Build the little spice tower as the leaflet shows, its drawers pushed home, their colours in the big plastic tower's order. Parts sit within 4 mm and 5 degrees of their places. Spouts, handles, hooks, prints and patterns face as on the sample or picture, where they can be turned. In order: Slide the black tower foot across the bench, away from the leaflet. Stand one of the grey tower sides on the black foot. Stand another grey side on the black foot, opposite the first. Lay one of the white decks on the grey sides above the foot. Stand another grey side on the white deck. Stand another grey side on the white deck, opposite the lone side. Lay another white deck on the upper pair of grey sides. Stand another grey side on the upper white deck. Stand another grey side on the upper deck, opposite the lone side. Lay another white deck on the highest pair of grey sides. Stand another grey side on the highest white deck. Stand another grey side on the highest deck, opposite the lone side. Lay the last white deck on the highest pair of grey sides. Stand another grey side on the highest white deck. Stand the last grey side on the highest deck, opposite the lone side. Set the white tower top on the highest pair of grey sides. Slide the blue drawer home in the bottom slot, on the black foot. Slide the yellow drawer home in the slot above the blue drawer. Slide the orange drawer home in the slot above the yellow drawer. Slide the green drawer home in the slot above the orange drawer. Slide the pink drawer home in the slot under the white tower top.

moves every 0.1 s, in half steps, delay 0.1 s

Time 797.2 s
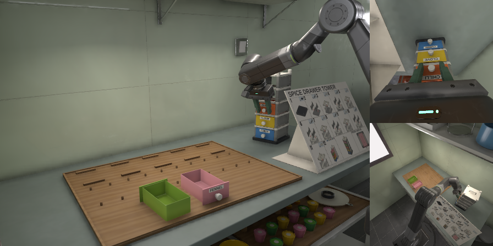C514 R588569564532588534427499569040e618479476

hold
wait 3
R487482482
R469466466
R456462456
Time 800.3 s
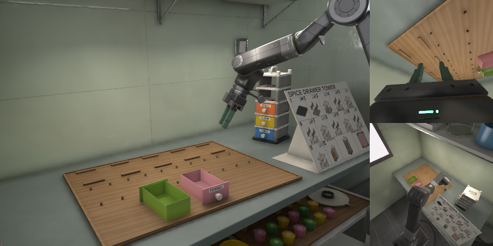C514 R536573523454589493514500401040e617475466

R490504458500436500500
R490504458500436500500
R492504459500436500500
R492506459500436500500
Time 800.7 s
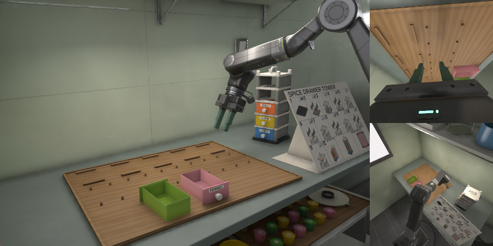C514 R533574514463589472560500420040e612479469

R493506458500436500500
R493504458500436500500
R495504459500436500500
R493506458500436500500
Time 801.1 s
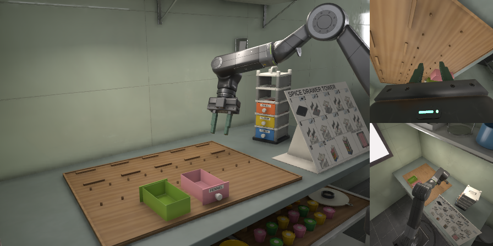C514 R531576505481589458591500458040e604485470

R493506458500436500500
R492504456500436500500
R492506456500438500500
R490506455500440500500
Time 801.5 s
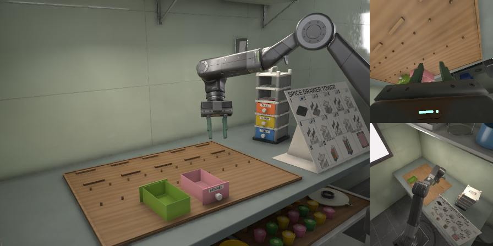C514 R529577495503589454600500506040e596492468

R489506456500444500500
R492504465500456500500
R495504476500470500500
R498500487500486500500
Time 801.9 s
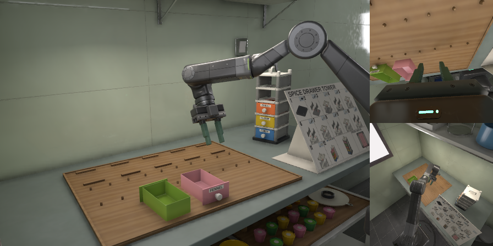C514 R526579486522589460589499546040e588497462

hold
R503498500500500503500
hold
R503498500500500500500
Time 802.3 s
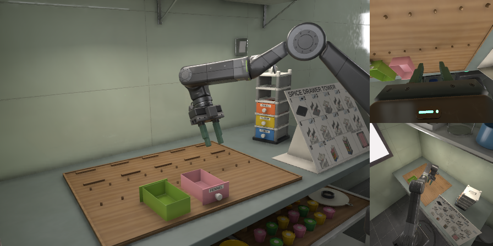C514 R526579485524589461585500552040e587497461

hold
hold
B500502500
B500510500
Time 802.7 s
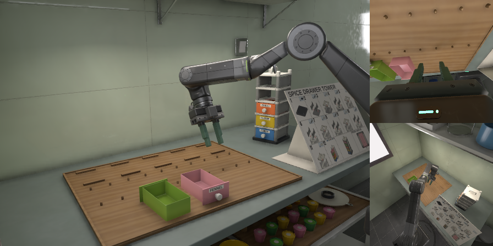C514 R526579485524589461585500552040e587497461

B500524500
B500539500
B500549500
B500552499
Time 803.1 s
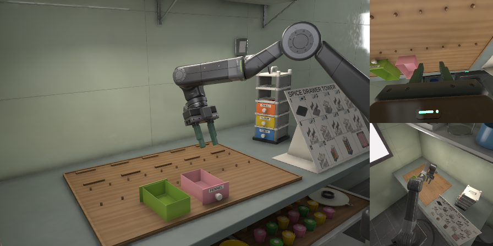C514 R518579479524589461585500552040e579497455

B501547499
B501537500
B500522500
hold
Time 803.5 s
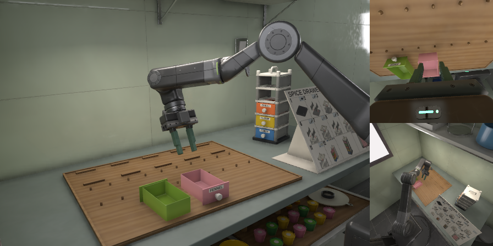C514 R501580467524589461585499552040e563497443

hold
hold
hold
hold
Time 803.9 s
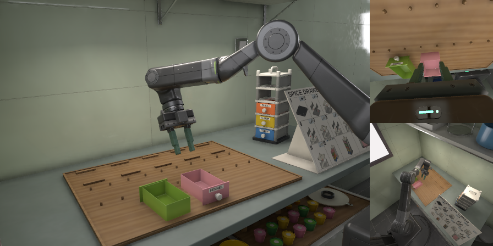C514 R501579466524589461586500552040e562497442

hold
hold
R498476493
R490452482
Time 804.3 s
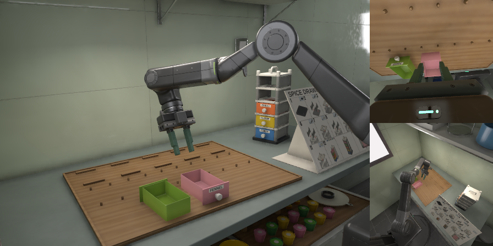C514 R500579466524589461586500552040e561497442

R476442461
R461446442
R448462432
R440484430
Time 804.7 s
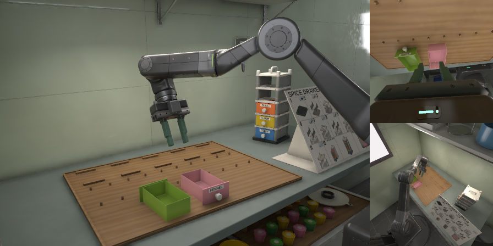C514 R494568458524589462585500552040e561496437

R437510441
R442526457
R460532473499500501500
R480530486
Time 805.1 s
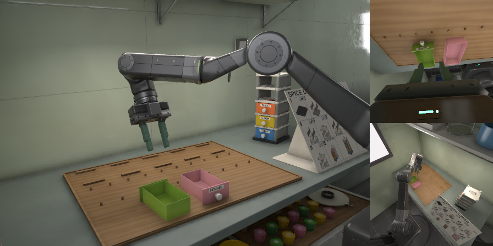C514 R480570445524589462585499552040e552506431

R494516497
hold
hold
hold
